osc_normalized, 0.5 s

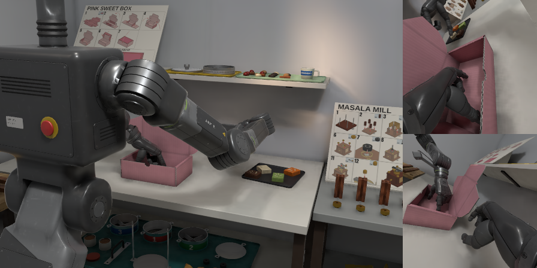R 570 -157 104, -1 52 -86, 28 82 49, 22, tips 15 21 124, 15 73 125, 7 44 74, -10 40 66, -21 39 60. L 466 36 12, 1 0 -100, -55 84 0, 73, tips 15 14 122, 15 -105 124, 6 -44 74, -10 -40 66, -22 -39 59. Base. Camera -727 -688 536, 88 39 -26, 41 -91 2

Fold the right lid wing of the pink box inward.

[-0.250, 0.119, 0.005, -0.020, -0.046, -0.295, 0.54, 0.000, 0.000, 0.000, 0.000, 0.000, 0.000, 0.000, 0.000, 0.000, 0.000, 0.000, 0.000, 0.000, 0.000, 0.000, 0.000, -0.001, 0.000, 0.000, 0.000, 0.000, -0.22, -0.004, -0.006, 0.006, -0.001, -0.006, 0.000, 0.000, 0.000, 0.000, 0.000, 0.000, 0.000, 0.000, 0.000, 0.000, 0.000, 0.000, 0.000]
